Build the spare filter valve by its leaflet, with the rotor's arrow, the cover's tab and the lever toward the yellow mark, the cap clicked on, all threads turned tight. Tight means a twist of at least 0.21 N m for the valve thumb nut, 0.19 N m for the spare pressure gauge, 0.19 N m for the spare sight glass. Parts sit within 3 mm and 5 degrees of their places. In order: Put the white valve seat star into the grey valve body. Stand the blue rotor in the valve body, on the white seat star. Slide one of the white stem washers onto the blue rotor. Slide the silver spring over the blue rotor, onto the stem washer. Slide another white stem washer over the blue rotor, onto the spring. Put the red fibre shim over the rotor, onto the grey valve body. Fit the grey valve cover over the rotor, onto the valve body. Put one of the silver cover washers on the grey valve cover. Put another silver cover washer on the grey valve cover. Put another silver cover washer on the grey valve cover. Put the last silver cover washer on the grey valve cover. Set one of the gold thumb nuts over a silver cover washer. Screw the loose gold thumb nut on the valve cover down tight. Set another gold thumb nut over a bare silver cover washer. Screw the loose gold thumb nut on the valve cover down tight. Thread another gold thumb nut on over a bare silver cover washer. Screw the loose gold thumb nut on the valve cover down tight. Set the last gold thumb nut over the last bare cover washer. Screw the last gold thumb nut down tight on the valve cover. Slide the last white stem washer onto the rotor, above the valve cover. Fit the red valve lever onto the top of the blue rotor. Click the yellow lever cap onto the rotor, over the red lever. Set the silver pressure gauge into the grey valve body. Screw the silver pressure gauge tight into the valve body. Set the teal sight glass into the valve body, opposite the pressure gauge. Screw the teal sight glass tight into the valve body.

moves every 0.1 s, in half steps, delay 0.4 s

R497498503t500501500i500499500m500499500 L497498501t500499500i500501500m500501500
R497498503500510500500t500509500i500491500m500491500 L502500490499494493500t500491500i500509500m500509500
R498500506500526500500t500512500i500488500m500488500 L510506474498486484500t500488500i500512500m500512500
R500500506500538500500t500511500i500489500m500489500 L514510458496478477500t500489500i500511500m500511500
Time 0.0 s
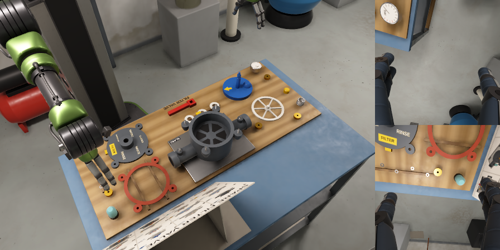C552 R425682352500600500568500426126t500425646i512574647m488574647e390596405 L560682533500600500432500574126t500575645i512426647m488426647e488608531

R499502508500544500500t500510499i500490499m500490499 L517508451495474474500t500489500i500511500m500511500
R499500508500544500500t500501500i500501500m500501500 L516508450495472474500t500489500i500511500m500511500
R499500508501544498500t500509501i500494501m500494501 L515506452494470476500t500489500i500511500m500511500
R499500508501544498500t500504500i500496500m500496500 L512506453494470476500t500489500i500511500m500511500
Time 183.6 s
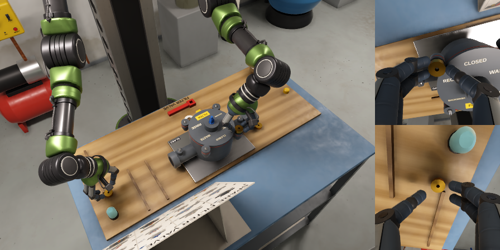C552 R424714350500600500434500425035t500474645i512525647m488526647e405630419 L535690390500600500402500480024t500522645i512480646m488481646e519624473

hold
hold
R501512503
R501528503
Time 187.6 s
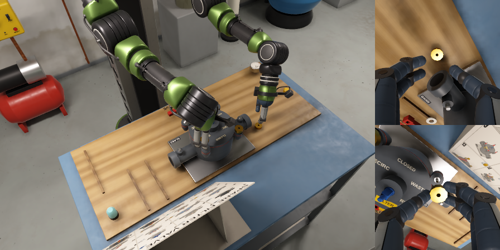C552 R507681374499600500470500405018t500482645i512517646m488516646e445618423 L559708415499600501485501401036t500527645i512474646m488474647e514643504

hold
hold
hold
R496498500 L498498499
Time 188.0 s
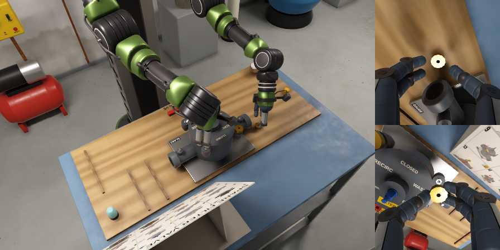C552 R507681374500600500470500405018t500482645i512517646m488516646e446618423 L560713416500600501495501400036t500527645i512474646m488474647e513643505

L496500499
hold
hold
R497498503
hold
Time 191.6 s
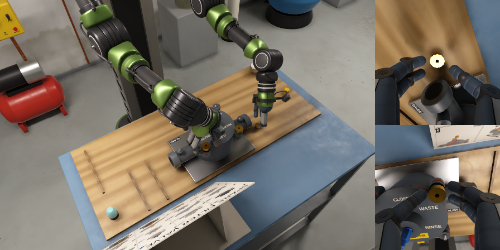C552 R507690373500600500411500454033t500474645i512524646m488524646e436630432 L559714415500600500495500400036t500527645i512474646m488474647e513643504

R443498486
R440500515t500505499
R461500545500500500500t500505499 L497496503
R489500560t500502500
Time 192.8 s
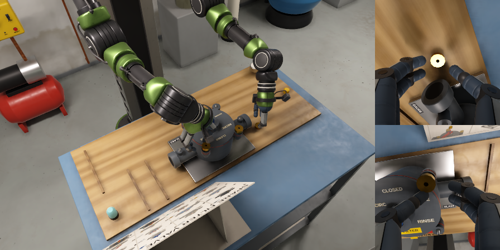C552 R503690375500600500411500454031t500476645i512525646m488524646e432633435 L559714415500600500495500400036t500527645i512474646m488474647e513643504

R444498488t500503500
R441500517t500505499
R462500545t500505499
R491502561t500502500
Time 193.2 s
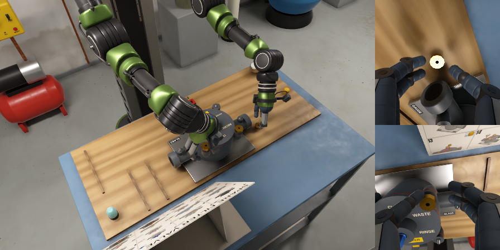C552 R504690366500600500411500454038t500470646i512525646m488524646e436628428 L560714415500600500495500400036t500527645i512474646m488474647e513643504

R521500560
R540500546t500497501
R553502519
R555500487t500493501
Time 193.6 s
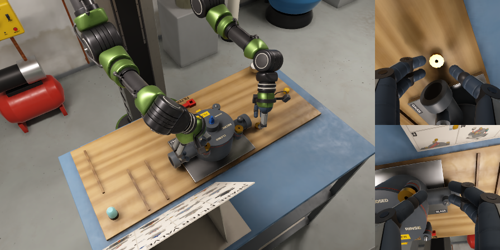C552 R496690369500600500411500454031t500477645i512525646m488524646e431632431 L559714415500600500495500400036t500527645i512474646m488474647e513643504

R533500461t500494501
R504498448
R474498451t500500501
R457496463t500502499
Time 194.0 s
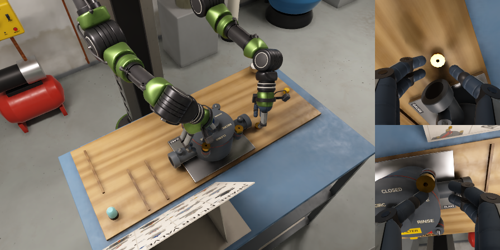C552 R503690375500600500411500454031t500476645i512525646m488524646e432633435 L559714415500600500495500400036t500527645i512474646m488474647e513643504

R446498489t500504499
R441500517t500506498
R463500543t500505499
R491500561t500502500
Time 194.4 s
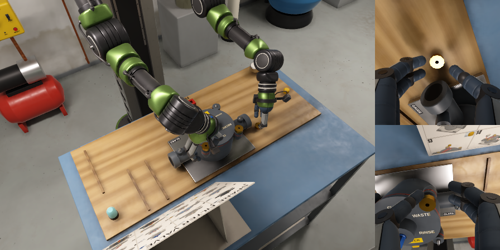C552 R504690366500600500411500454038t500469647i512525646m488524646e436628428 L560714415500600500495500400036t500527645i512474646m488474647e513643504

R522498558
R540500546t500497501
R553502519
R554502489t500493501
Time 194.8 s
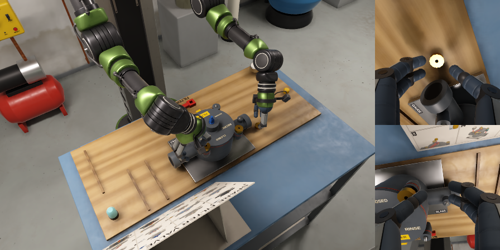C552 R496690369500600500411500454031t500477645i512525646m488524646e431632431 L559714415500600500495500400036t500527645i512474646m488474647e513643504

R535500462t500494501
R504498448t500496501
R475498449t500499500
R457496461t500502500
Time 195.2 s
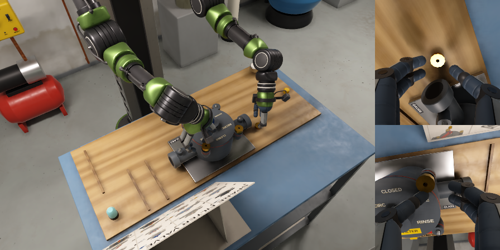C552 R502690375500600500411500454031t500477645i512525646m488524646e432633435 L559714415500600500495500400036t500527645i512474646m488474647e513643504

R446496489
R441498517t500506499
R462500545t500506499
R491502561
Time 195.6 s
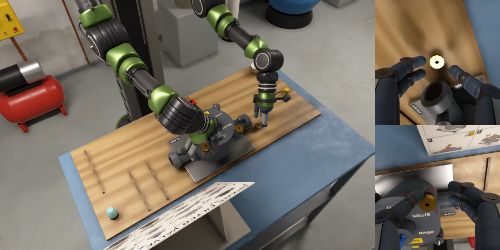C552 R504690366500600500411500454039t500469646i512525646m488524646e436628428 L560714415500600500495500400036t500527645i512474646m488474647e513643504

R522500558
R540500546t500497501
R555502520t500495501
R559502493t500493501
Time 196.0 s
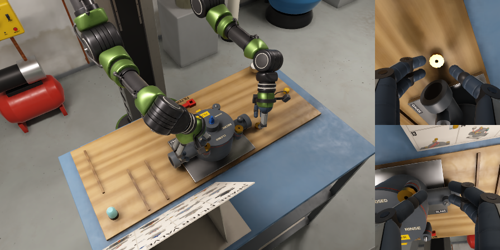C552 R496690369500600500411500454031t500477645i512525646m488524646e431632431 L559714415500600500495500400036t500527645i512474646m488474647e513643504

R543500485t500494501
hold
Rt500500501
Rt500501500
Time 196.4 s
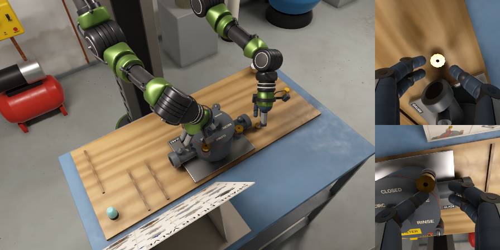C552 R503690375500600500411500454031t500477645i512525646m488524646e432634435 L559714415500600500495500400036t500527645i512474646m488474647e513643504

hold
R498498499
R492498477
R482496458
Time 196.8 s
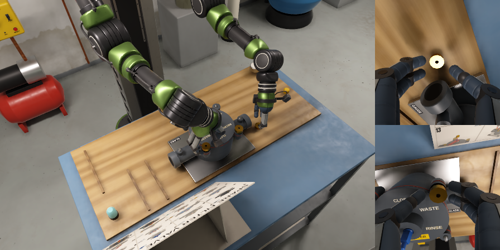C552 R507691373500600500411500454035t500473646i512525646m488524646e436630432 L560714415500600500495500400036t500527645i512474646m488474647e513643504

R470496451
R455498461
R445498487t500504499
R440498515t500506499
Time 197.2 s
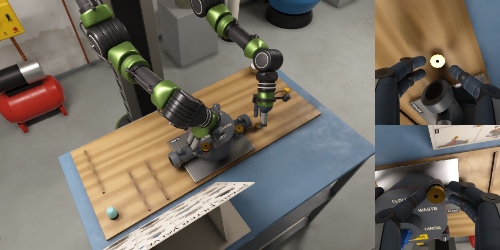C552 R506690371500600500411500454034t500473646i512525646m488524646e436630431 L559714415500600500495500400036t500527645i512474646m488474647e513643504

R461500545t500506499
R489500560
R522500558
R540500544t500497500
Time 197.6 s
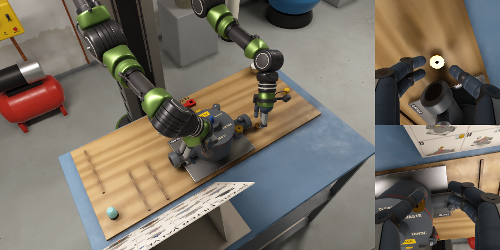C552 R499690365500600500411500454036t500472646i512525646m488524646e434628428 L560714415500600500495500400036t500527645i512474646m488474647e513643504

R552502516t500496501
R555500487t500494501
R533498461t500496501
R503496449
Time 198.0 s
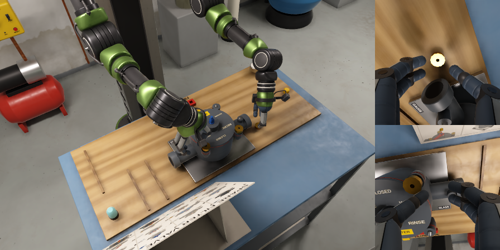C552 R498690374500600500411500454028t500479644i512525646m488524646e430634435 L559713415500600500495500400036t500527645i512474646m488474647e513643504

R473498450t500500501
R455498462t500501500
R444498488t500504499
R442500516t500506498
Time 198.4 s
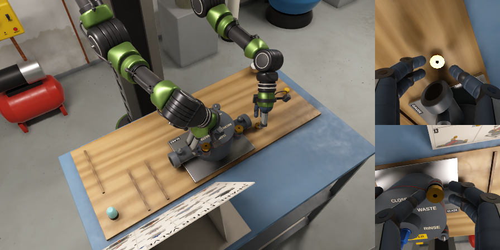C552 R506690371500600500411500454035t500473645i512525646m488524646e436630432 L560714415500600500495500400036t500527645i512474646m488474647e513643504

R462500545
R491500561t500502499
R520500558t500500501
R540502546
